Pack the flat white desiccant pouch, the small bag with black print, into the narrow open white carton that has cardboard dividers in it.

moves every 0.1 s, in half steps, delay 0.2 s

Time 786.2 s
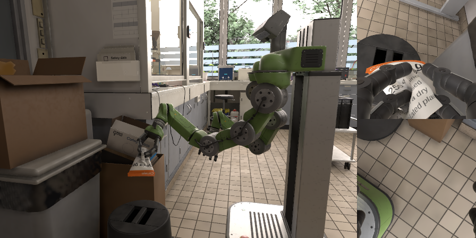C510 R541628602470593479463509593126t518426647i518574647m482574647r482426647e610600565 L457590514459569441409463520010t518513646i518487647m482487646r482513647e537581508

L506412568529498520500e492456535
L506412570531498520500
L508416574533498520500
L509420576535498518500
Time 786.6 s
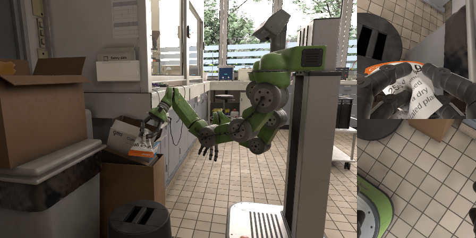C510 R541628602470593479463509593126t518426647i518574647m482574647r482426647e610600565 L458571528449572453416446510010t518513646i518487647m482487646r482513647e536572516

L507424580539498516500
L507428584543496511500
L507434588545496509500
L507440592547496507500
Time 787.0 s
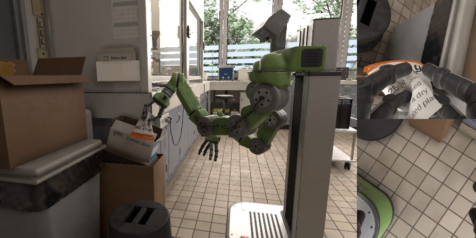C510 R541628602470593479463509593126t518426647i518574647m482574647r482426647e610600565 L459555545440574470424435493010t518513646i518487647m482487646r482513647e535561523

L508448596548496503500
L508454598548494497500
L508466596548494493500
L501490578538494494500
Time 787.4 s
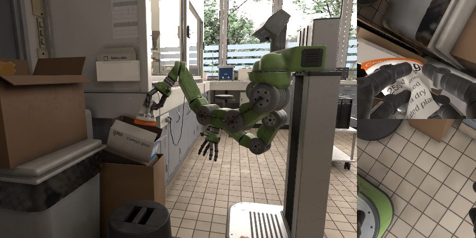C510 R541628602470593479463509593126t518426647i518574647m482574647r482426647e610600565 L460543565437577492428438469010t518513646i518487647m482487646r482513647e535549529

L493516554526496494500
L490532529514500497500
L490534509
L494522498
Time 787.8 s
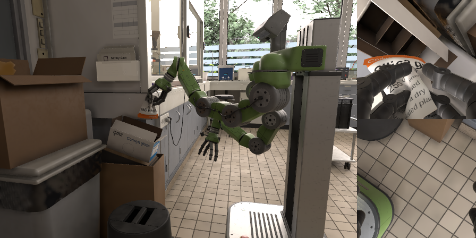C510 R541628602470593479463509593126t518426647i518574647m482574647r482426647e610600565 L460539581440580509427451452010t518513646i518487647m482487646r482513647e534542532

hold
hold
hold
hold
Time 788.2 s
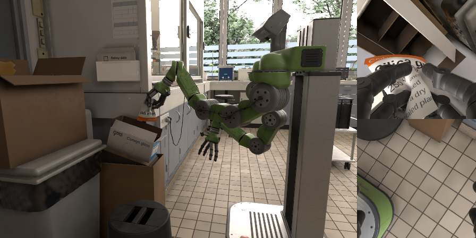C510 R541628602470593479463509593126t518426647i518574647m482574647r482426647e610600565 L459545584441580512427453451010t518513646i518487647m482487646r482513647e534545531

hold
L502498496
hold
hold
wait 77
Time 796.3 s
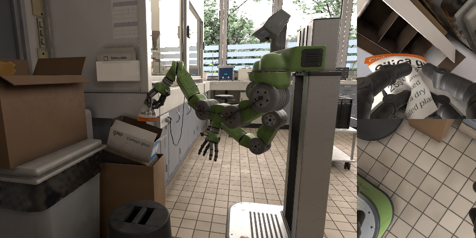C510 R541628602470593479463509593126t518426647i518574647m482574647r482426647e610600565 L459545583441580512427453451010t518513646i518487647m482487646r482513647e534545531

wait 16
L498512494502494504500
L496528492502488506500
L496544492504482508500
L494550492505478510500
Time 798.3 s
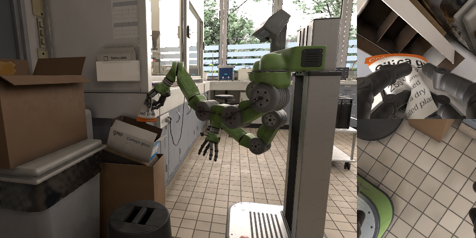C510 R541628602470593479463509593126t518426647i518574647m482574647r482426647e610600565 L458546583439579511429452448010t518513646i518487647m482487646r482513647e534546531

L496550492507474510500
L496540492508472508500
L498532494508468504500
L498524494508466500500
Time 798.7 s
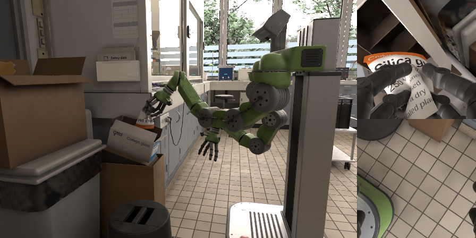C510 R541628602470593479463509593126t518426647i518574647m482574647r482426647e610600565 L457556581434575504441451436010t518513646i518487647m482487646r482513647e537554530

L500518496510466497500
L500516498510468497500
L500514500510468497500
L498512500510466497500
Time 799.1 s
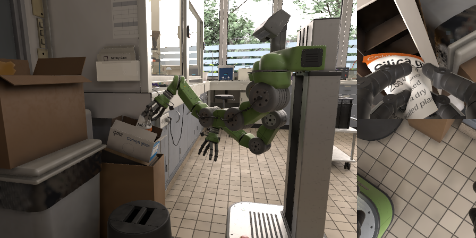C510 R541628602470593479463509593126t518426647i518574647m482574647r482426647e610600565 L456562580434575493458456421010t518513646i518487647m482487646r482513647e538554532

L498510500510466497500
L496508500510468499500
L498506500508474500500
L498504498506480500500
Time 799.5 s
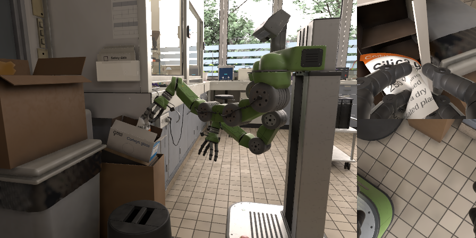C510 R541628602470593479463509593126t518426647i518574647m482574647r482426647e610600565 L455565581439577482478462410010t518513646i518487647m482487646r482513647e537548535

L500500498
hold
L502498498
hold
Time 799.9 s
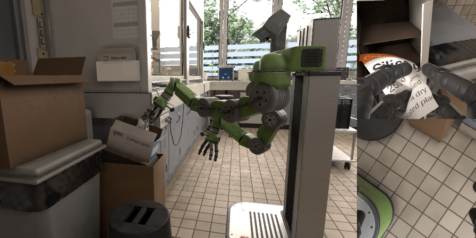C510 R541628602470593479463509593126t518426647i518574647m482574647r482426647e610600565 L455566581441578478489465407010t518513646i518487647m482487646r482513647e535543536

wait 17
L508498498504494502500
L516498497508488504500
L520498497510486503500
L518500497510488503500e506516502
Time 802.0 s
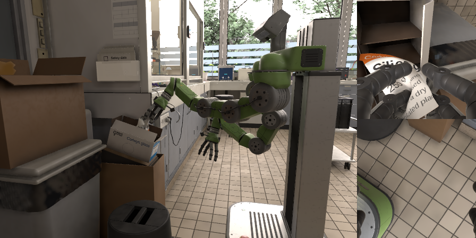C510 R541628602470593479463509593126t518426647i518574647m482574647r482426647e610600565 L455566581441578478490466406010t518513646i518487647m482487646r482513647e536543536

Re498502502 L512498497506492502500e502512504
hold
hold
hold
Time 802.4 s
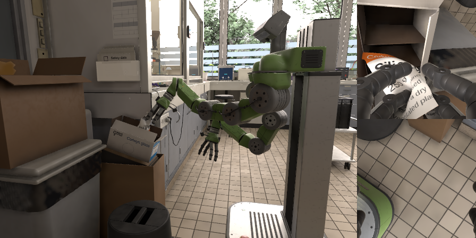C510 R541628602470593479463509593126t518426647i518574647m482574647r482426647e610600565 L459566580441578478499472404010t518513646i518487647m482487646r482513647e537547536

hold
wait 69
L504498508492498506500
L505500520487496511500
L508500526483494513500
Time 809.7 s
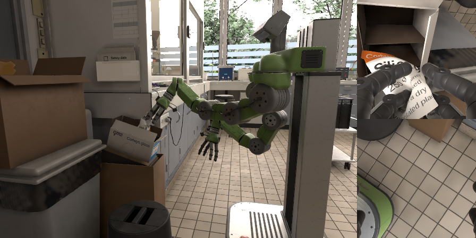C510 R541628602470593479463509593126t518426647i518574647m482574647r482426647e610600565 L458566580441578477499471404010t518513646i518487647m482487646r482513647e537546537

L505498522483494513500
L505498512488496509500
hold
L502498498
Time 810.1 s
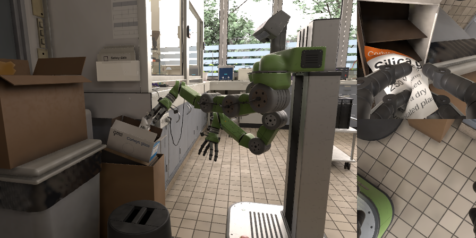C510 R541628602470593479463509593126t518426647i518574647m482574647r482426647e610600565 L459566585436569466506460409010t518513646i518487647m482487646r482513647e540538542

hold
hold
hold
hold
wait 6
